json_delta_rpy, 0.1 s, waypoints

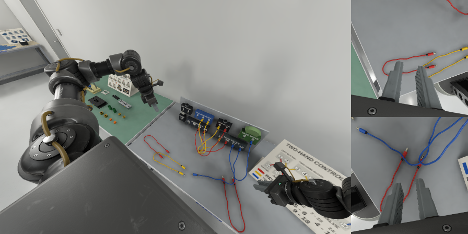R 460 -147 224, 14 41 -90, 95 -32 0, 20. L 448 472 343, 22 -12 -97, -48 -88 0, 20. Base. Head 39 46. Camera 113 51 809, 54 44 -72, 63 -78 0

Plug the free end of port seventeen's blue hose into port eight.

{"right": {"position": {"x": -11.1, "y": 49.0, "z": -26.4}, "rotation": {"roll": 2.4, "pitch": -0.8, "yaw": 9.0}}, "left": {"position": {"x": -0.6, "y": 0.7, "z": -0.6}, "rotation": {"roll": -0.4, "pitch": -0.1, "yaw": 0.6}}, "base": {"forward": 0.0, "left": 0.0, "turn_left": 0.1}, "head": {"pan": -0.1, "tilt": 0.0}}
